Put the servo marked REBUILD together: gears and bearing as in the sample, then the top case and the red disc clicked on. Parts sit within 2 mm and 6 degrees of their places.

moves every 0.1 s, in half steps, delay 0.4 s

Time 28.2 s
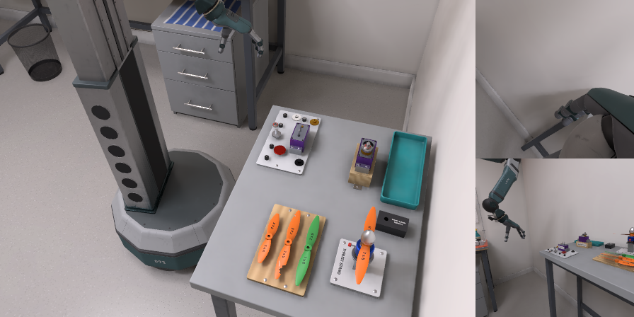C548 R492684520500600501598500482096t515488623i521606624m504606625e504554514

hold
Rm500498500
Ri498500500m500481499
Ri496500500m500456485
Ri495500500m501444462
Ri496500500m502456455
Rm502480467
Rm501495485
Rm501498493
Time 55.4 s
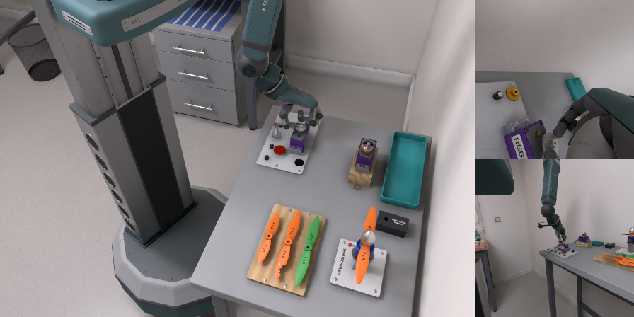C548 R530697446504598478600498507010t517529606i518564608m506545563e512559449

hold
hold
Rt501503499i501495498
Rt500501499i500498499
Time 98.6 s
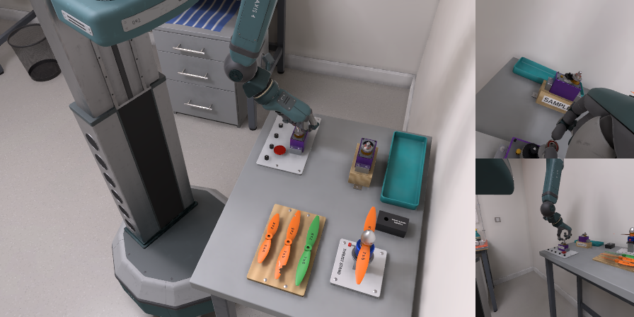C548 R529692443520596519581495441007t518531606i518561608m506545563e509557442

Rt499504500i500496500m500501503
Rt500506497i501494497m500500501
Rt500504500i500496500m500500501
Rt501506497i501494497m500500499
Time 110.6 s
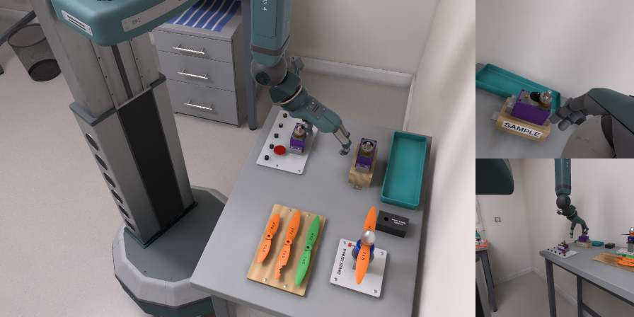C548 R543685423517598514578496437077t515501624i524593626m506593626e503547434

R559502416487484512500
R556510419485484511500
R556516422487486509500
R550522430490488507500
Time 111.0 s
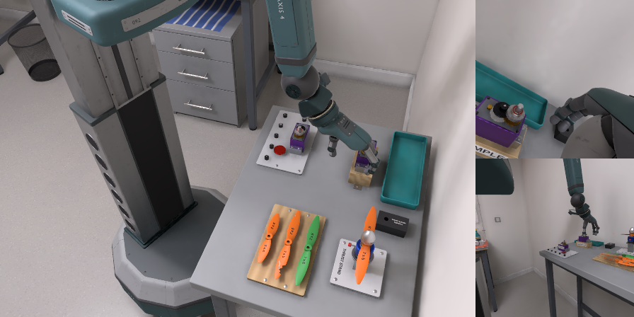C548 R555685407508600506582497443074t515503625i524592626m506592626e502550429

R542528440490490504500
R530534456491492502500
R520536471
R511536485497498500500
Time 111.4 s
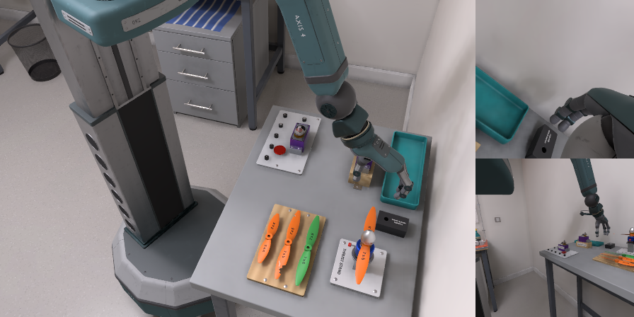C548 R567687390499600497588500453076t515501625i524592626m506592626e502558424

R505534493497498500500
R500520497
hold
R500500500500500500500
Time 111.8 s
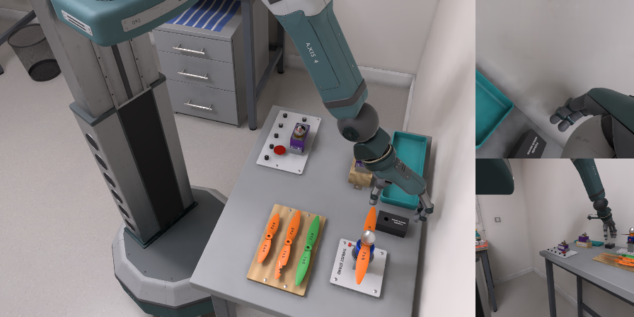C548 R574694379496600492591500457076t515501625i524592626m506592626e502573421

hold
hold
R500510503497496500500
R500522506496494501500
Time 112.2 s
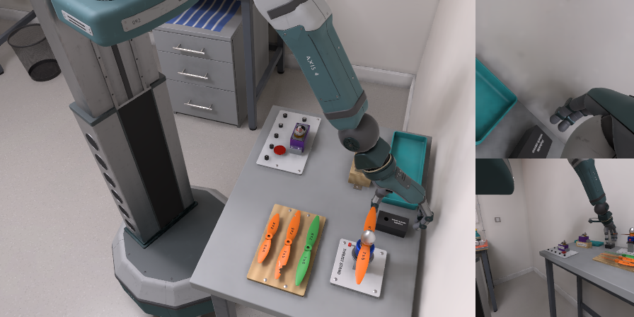C548 R574698379496600491591500458076t515501625i524592626m506592626e502576421

R500528506
R500526503
R500524500
R500520500
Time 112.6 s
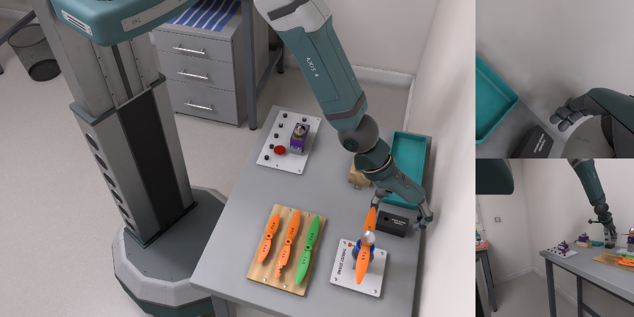C548 R574700379496599489592500460076t515501625i524592626m506592626e502578422

hold
hold
hold
R500500500
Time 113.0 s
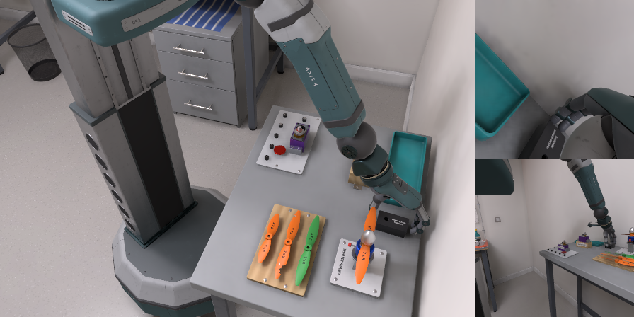C548 R574704380495599489592500461076t515501625i524592626m506592626e502582422

Rt500504500i500497500m500495500
hold
Ri500497500
Rt500503500i500497500m500495500
Rt500503500i500497500m500495500
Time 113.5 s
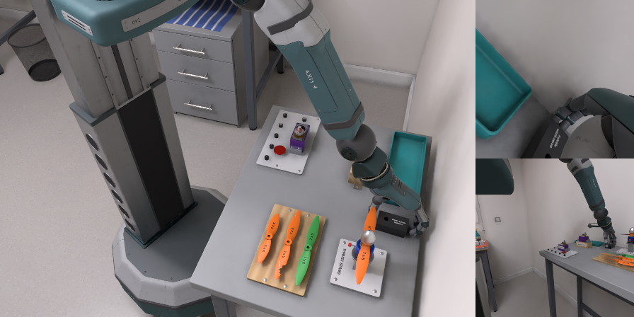C548 R574705380495599489592500461075t515502625i524592626m506591626e502584422

Rt500503500i500497500m500495500
Rt500503500i500497500m500495500
Rt500499500i500497500m500500499
Ri500496500
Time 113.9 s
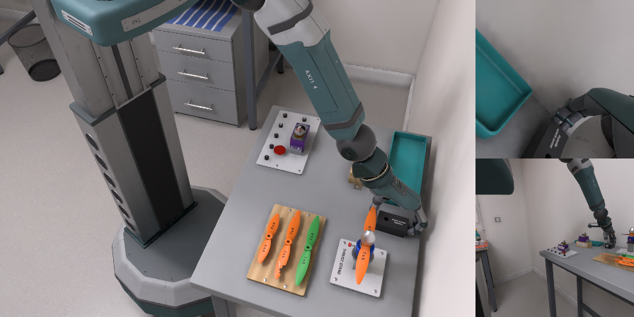C548 R574705380495599489592500461065t515506625i524588626m506585626e502584422

hold
Ri500496500
Rt500505500i500499500m500498500
Rt500516499i499495499m500493499
Rt501526498i499490499m500489499
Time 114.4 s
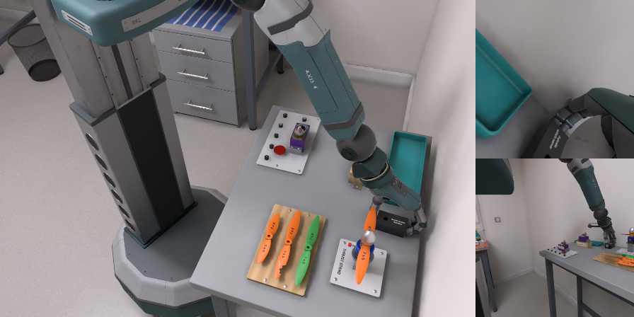C548 R574705380495599489592500461064t515505625i524584626m506584625e502584422

R500498500t501527497i499488499m500488498
R500488500t502527496i499485498m500485497
R497480503
R485482511
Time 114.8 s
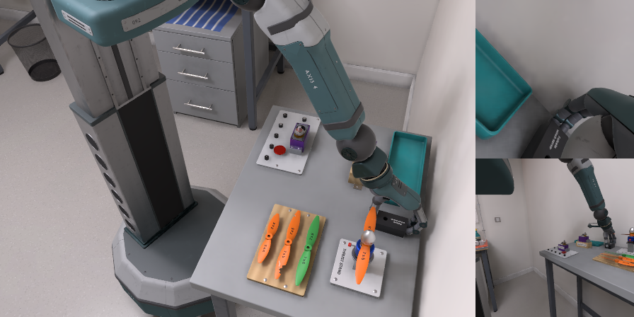C548 R574705380495599489592500461061t515507624i524583625m506583625e502584422

R471492521
R455498533
R440500544
R428500552500498500500
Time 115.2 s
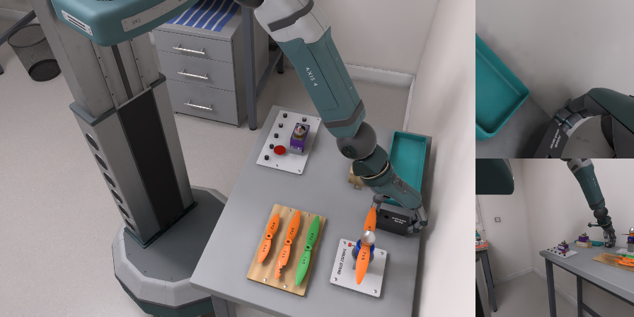C548 R574703380496599489592500461059t515508624i524582625m507582625e502580422

R422500554
R420502557501498501500
R421502556
R428502552
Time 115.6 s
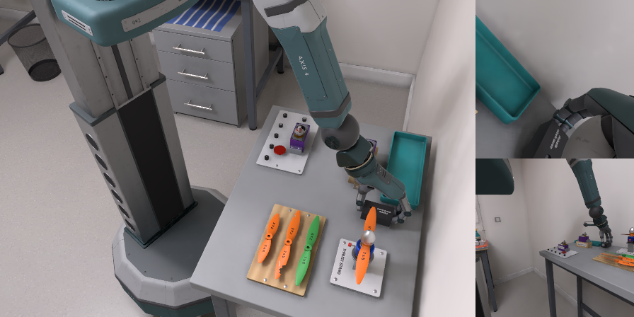C548 R564702387496599489592499461059t515508624i524582625m507582625e503571422

R438504545501498501500
R456506532
R469510520
R484514509
